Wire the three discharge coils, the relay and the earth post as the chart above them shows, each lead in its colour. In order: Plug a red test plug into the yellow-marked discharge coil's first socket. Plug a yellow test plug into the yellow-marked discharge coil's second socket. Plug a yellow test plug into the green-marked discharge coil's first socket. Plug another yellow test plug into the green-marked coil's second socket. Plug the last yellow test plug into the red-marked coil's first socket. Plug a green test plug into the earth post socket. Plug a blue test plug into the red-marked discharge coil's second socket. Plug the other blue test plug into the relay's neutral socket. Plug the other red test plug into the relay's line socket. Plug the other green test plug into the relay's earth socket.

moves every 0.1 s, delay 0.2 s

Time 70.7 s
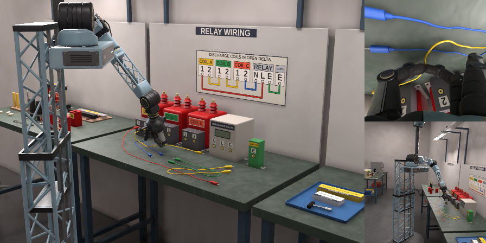C514 R467679854514595527450483585000t500488659i530607671m500506661r470594677e388521853

R468500483502506499500e488488500
R469500483502506499500e497484501
R469501483501507499500e499484501
R469500483501507499500e499484501
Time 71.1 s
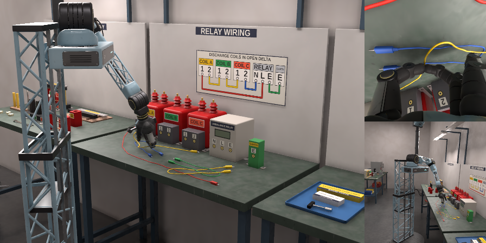C514 R455678848519594529458481589000t500488659i530606672m500506661r470594677e379519853

R468501483501507499500e499486501
R470500483501506498500e500490502
R473501485501506499500e499493500
R477500487501505499500e497494500
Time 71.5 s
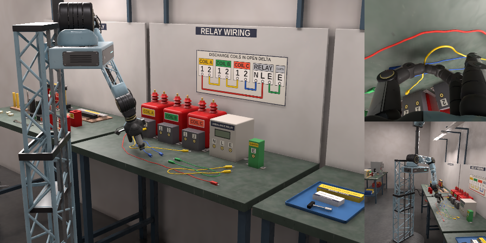C514 R441678840524593529468480592000t500488659i530606672m500506661r470594677e378512853

R484500491e496496500
R490500495500502500500
R495500498
hold
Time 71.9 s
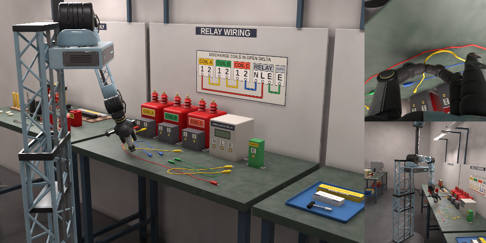C514 R433678835527592528472479594000t500488659i530606672m500506661r470594677e376511853

hold
hold
R497501500e500500500
R492501500e502499500
R485502500e503498500
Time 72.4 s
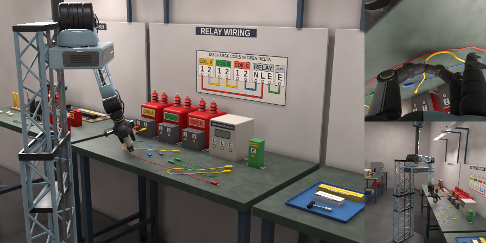C514 R432678835527592528473479594000t500488659i530606672m500506661r470594677e376511853

R482502501e504497501
R484503500e505497501
R488502500e505497501
Re503499500
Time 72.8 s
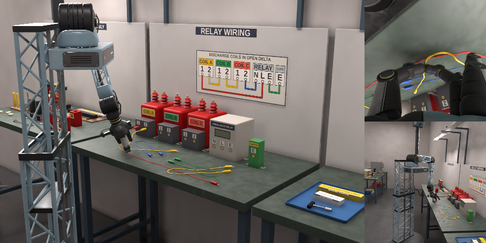C514 R427679835527592528473479594000t500488659i530606672m500506661r470594677e376509853

R498500500
hold
hold
Ri500502498
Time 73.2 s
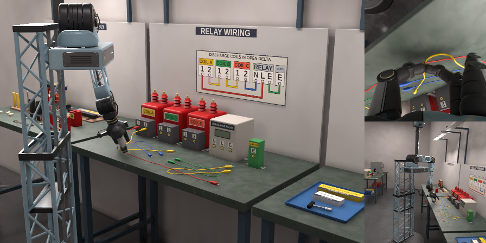C514 R423679835527592528473479594000t500488659i530606672m500506661r470594677e377509853

Rt500508493i500505497m500485489r500505497
Rt500497497i500510493m500501496r500517491
Rt500486499i500518486m500516499r500524485
Rt500484500i500513490m500520500r500520486
Rt500486501m500518502r500515488
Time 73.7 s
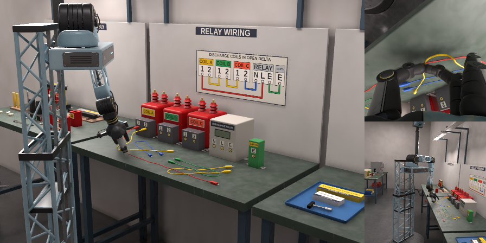C514 R423679835527592528473479594000t500487658i530608670m500506660r470601673e378509853

Rt500493501i500505496m500509501
Ri500505496m500503500r500504497
Ri500505496r500502499
Ri500504496
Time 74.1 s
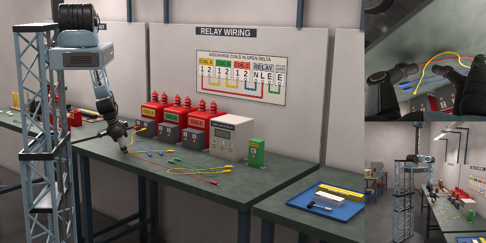C514 R423679835527592528473479594031t500472658i530620662m500526660r470623657e378509853

Ri500503497
hold
hold
R500496499
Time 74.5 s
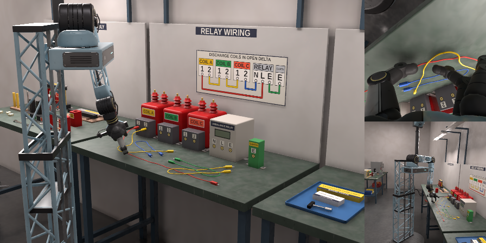C514 R423679835527592528473479594032t500471658i530623658m500526660r470625657e378509853

R501490499
R506480500
R512472501499499499500
R524466503498497499500
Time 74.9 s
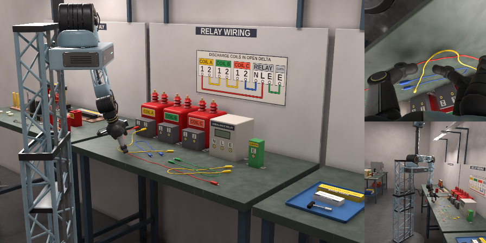C514 R424677835527592528473479594032t500471658i530624657m500526660r470625657e378507853

R535464504497496499500
R547469506497495498500
R555477507496494498500
R559488507495493498500
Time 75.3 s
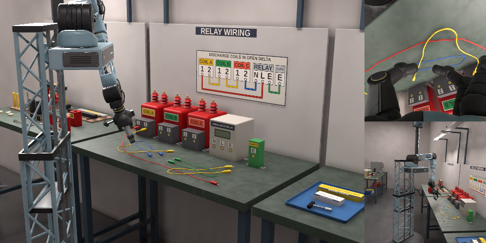C514 R437662837528592526468483593032t500471658i530625657m500526660r470625657e389491853

R562497508495493498500
R560506507496494497500
R555512506497495497500
R543515505497495498500
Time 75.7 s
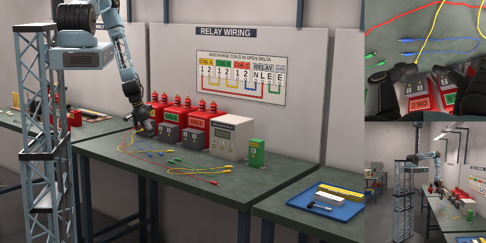C514 R462660840528593523458490590032t500471658i530625657m500526660r470625657e408488852

R532516504498496499500
R519513502499498499500
R508510500
R501505500500500499500
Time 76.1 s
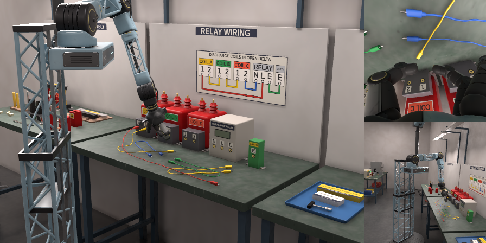C514 R476666842528594521453494588032t500471658i530625657m500526660r470625657e419494851

hold
R500500500
hold
hold
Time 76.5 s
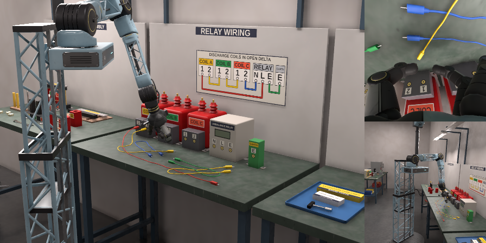C514 R477668842529593521453495588032t500471658i530625657m500526660r470625657e419496851

R502505500500501500500
R505511500500503500500e501512501
R509521500500505500500
R511528501500506500500
R510530501500505500500
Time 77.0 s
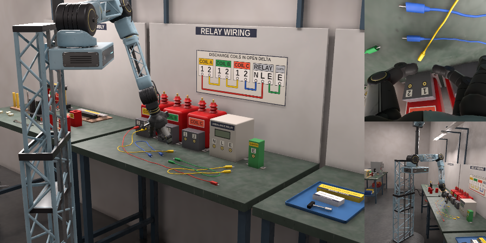C514 R478672842530593520457495590032t500471658i530625657m500526660r470625657e420500851

R507526501500503500500
R503520499
R501514499
R501508500
